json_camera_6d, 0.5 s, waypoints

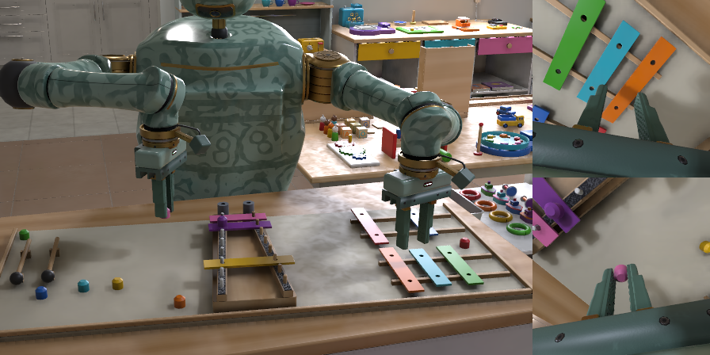R -181 54 1289, 0 94 35, -30 33 -90, 17. L 249 103 1229, 0 94 35, -86 18 -48, 36. Base. Camera 1456, 0 -94 -35
{"right": {"position": [-0.181, 0.054, 1.289], "rotation": [0.955, 0.105, -0.279, -0.298, 0.329, -0.896], "gripper": 0.017}, "left": {"position": [0.249, 0.103, 1.229], "rotation": [0.508, 0.306, -0.805, -0.861, 0.177, -0.476], "gripper": 0.036}, "base": [0.000, 0.000, 0.000]}

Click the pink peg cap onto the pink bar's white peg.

{"right": {"position": [-0.091, 0.037, 1.351], "rotation": [0.957, 0.103, -0.271, -0.290, 0.331, -0.898], "gripper": 0.000}, "left": {"position": [0.333, 0.118, 1.246], "rotation": [0.172, 0.352, -0.920, -0.985, 0.054, -0.164], "gripper": 0.036}, "base": [0.000, 0.000, 0.000]}
